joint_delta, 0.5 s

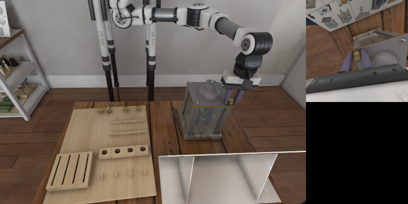R joints -75 96 90 68 85 92 15, 723 413 224, 1 0 -100, -14 -99 0, 25. Torso joints 673. Base. Camera 1183 65 646, -74 8 -67, 8 100 3

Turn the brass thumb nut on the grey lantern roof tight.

R501497495500508505909475 B500500500
